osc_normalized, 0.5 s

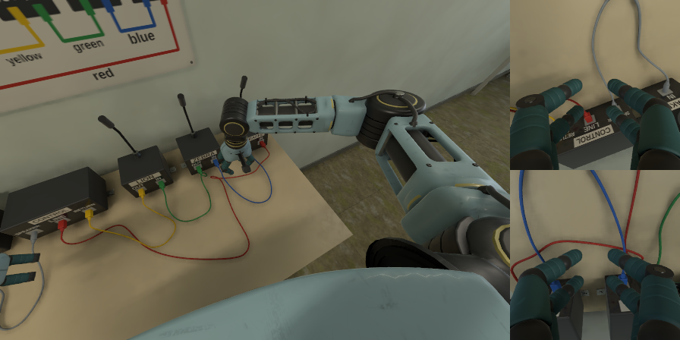R 490 -68 83, 15 4 -99, -12 99 3, 28, tips 18 -22 131, 19 22 131, -19 22 131, -19 -22 131. L 333 478 103, 26 21 -94, 8 97 24, 28, tips 19 22 131, 19 -22 131, -19 -22 131, -19 22 131. Base. Head -17 55. Camera 122 -20 581, 55 -17 -82, -29 -96 0

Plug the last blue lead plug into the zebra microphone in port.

[-0.282, -0.581, 0.101, 0.050, -0.228, -0.215, 0.49, 0.000, 0.000, 0.000, 0.000, 0.000, 0.000, 0.000, 0.000, 0.000, 0.000, 0.000, 0.000, -0.352, 0.420, 0.100, 0.078, 0.078, 0.080, 0.51, 0.000, 0.000, 0.000, 0.000, 0.000, 0.000, 0.000, 0.000, 0.000, 0.000, 0.000, 0.000, 0.000, 0.000, 0.000, 0.000, 0.000]
